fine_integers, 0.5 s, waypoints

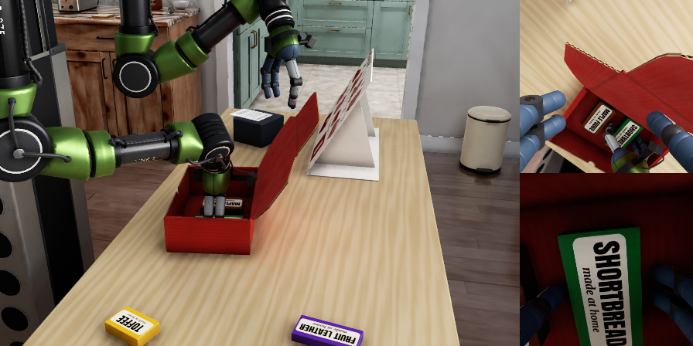R 280 65 20, 0 1 -100, 15 -99 -1, 73, tips 0 -45 145, 12 47 147, -12 45 147. L 384 240 263, 0 1 -100, 64 -77 -1, 70, tips 0 44 145, 12 -43 147, -12 -43 147. Base. Camera 586 -920 600, -19 89 -41, 98 21 0
28024,6494,1992,-31264,-2395,52,7345,0,-4468,14534,1152,4710,14657,-1151,4463,14655,38350,24012,26255,-29484,-10680,9,7031,0,4406,14524,1152,-4334,14655,-1151,-4335,14651,0,0,0

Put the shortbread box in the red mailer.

28019,6461,4710,-31257,-2393,57,7216,0,-4459,14527,1151,4371,14627,-1152,4387,14655,38354,24001,26265,-29485,-10680,2,7134,0,4493,14517,1152,-4366,14656,-1152,-4368,14652,-4,1,0
